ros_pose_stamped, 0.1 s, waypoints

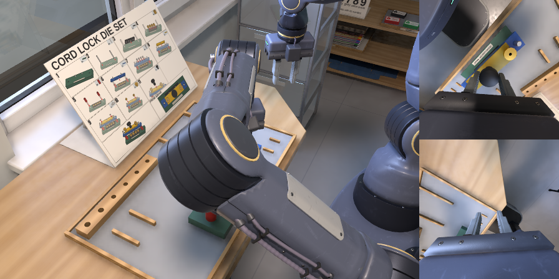R 392 -307 161, 0 0 -100, -81 -59 0, 35. L 395 -6 150, 0 0 -100, 78 62 0, 42. Base. Camera 147 561 740, 35 -65 -67, -88 -47 0
right_pose: {position: {x: 0.3921, y: -0.3068, z: 0.1609}, orientation: {x: -0.891, y: 0.453, z: 0.000, w: 0.000}}
right_gripper: {position: 0.0350}
left_pose: {position: {x: 0.3953, y: -0.0062, z: 0.1499}, orientation: {x: 0.436, y: 0.900, z: 0.000, w: 0.000}}
left_gripper: {position: 0.0424}
base: {forward: 0.0000, left: 0.0000, turn_left: 0.000}

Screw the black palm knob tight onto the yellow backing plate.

right_pose: {position: {x: 0.3926, y: -0.3066, z: 0.1612}, orientation: {x: -0.893, y: 0.450, z: 0.000, w: 0.001}}
left_pose: {position: {x: 0.3953, y: -0.0058, z: 0.1501}, orientation: {x: 0.429, y: 0.903, z: 0.001, w: 0.002}}
left_gripper: {position: 0.0525}
base: {forward: -0.0003, left: 0.0002, turn_left: 0.000}
